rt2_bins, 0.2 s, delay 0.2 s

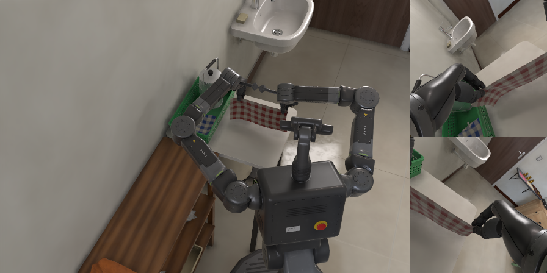R 539 -75 147, 0 0 -100, 86 -51 0, 0, tips 14 37 126, 24 48 125, 6 51 127, -10 42 59, -21 41 53. L 643 100 147, 0 0 -100, -86 51 0, 0, tips 15 -38 125, 25 -50 126, 6 -50 125, -10 -42 59, -22 -41 53. Base. Camera -883 466 1656, 65 -9 -75, -14 -99 -1

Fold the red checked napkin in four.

0 115 136 109 122 117 128 253 128 128 128 128 128 128 128 128 128 128 128 128 128 128 128 116 135 110 121 116 128 255 128 128 128 128 128 128 128 128 128 128 128 128 128 128 128 128 128 128
